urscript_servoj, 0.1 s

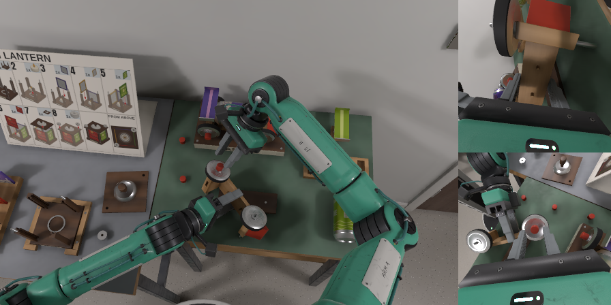R joints 43 37 -42 94 -89 98 -71, 545 -170 154, -31 53 -79, 90 44 -5, 32. L joints 24 14 -69 103 10 -34 110, 464 -181 55, 46 -79 -42, -21 36 -91, 51. Torso joints 746. Camera 142 -183 1046, 42 0 -91, -9 -100 -4
servoj([0.7520, 0.6415, -0.7255, 1.6408, -1.5462, 1.7153, -1.2408]) # right
rq_move(182) # right
servoj([0.4177, 0.2441, -1.1986, 1.7927, 0.1686, -0.5982, 1.9138]) # left
rq_move(136) # left
set_torso([0.746])

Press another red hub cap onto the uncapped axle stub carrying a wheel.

servoj([0.8147, 0.6339, -0.7446, 1.6427, -1.5994, 1.7232, -1.0126]) # right
servoj([0.4240, 0.2521, -1.1927, 1.8254, 0.1760, -0.6225, 1.9108]) # left
rq_move(159) # left
